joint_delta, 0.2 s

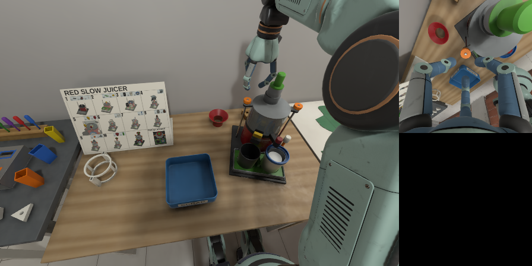R joints 7 15 67 2 86 164, 507 -52 330, 0 1 -100, -99 -16 0, 42, tips 0 -29 146, 25 14 146, -25 15 146. Torso joints 160. Base. Head -8 51. Camera 56 199 644, 62 -9 -78, -14 -99 0

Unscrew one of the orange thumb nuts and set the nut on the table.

R499499562500438500501t500500500i500500500m500500500 B500500500 E501500
